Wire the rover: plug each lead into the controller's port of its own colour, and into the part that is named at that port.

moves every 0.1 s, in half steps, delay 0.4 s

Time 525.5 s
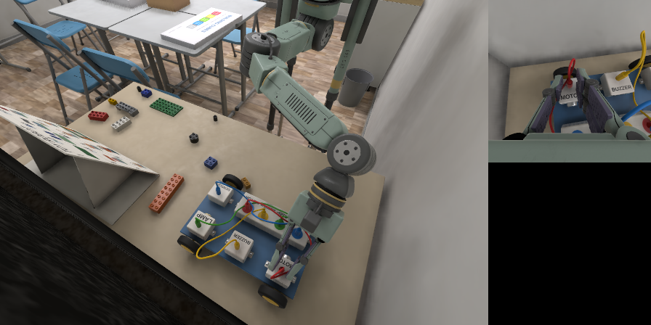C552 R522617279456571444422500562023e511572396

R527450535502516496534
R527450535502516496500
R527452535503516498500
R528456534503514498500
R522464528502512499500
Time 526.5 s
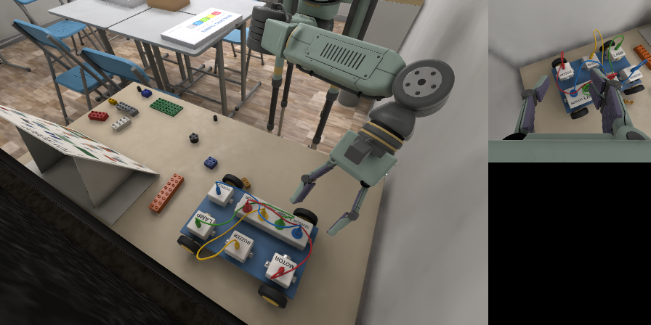C552 R535592297448574458438501578070e516557397

hold
hold
hold
hold
hold
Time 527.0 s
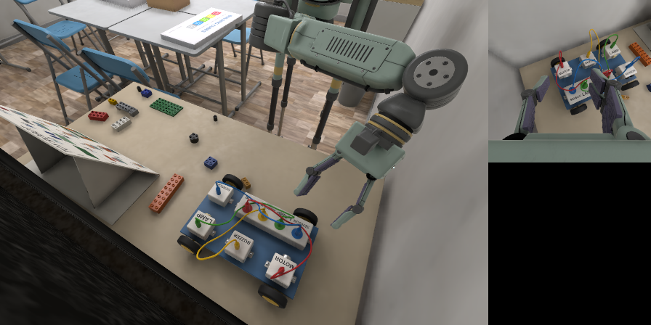C552 R537590298447574459440500580070e518555397

hold
hold
hold
hold
hold
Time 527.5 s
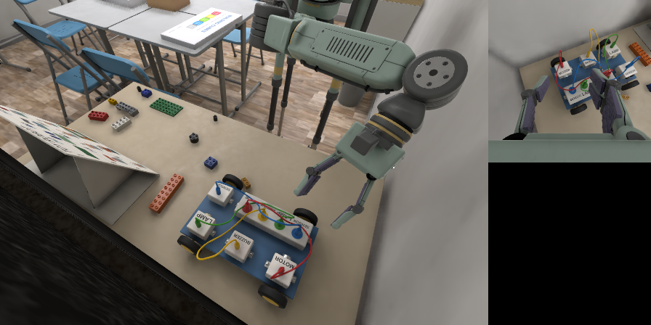C552 R537590298447574459440500580070e517555397

done
